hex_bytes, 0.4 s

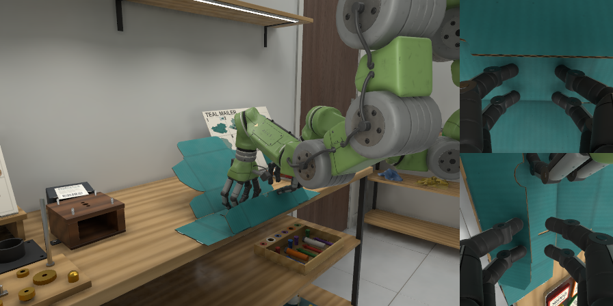R 149 306 988, -40 82 41, -57 -57 59, 24, tips 19 -22 146, 18 18 145, -18 17 145, -18 -20 145. L 26 356 943, -11 99 12, -70 0 -71, 40, tips 18 28 147, 18 -28 146, -18 -28 147, -18 28 147. Base. Camera 377, 0 20 98, 100 1 0

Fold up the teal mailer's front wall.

7F6750710800800800AF58007EE80780080D7FF80081280C8007B08138008008008008008009CA8008008008007F27FE800800800800800800800800800
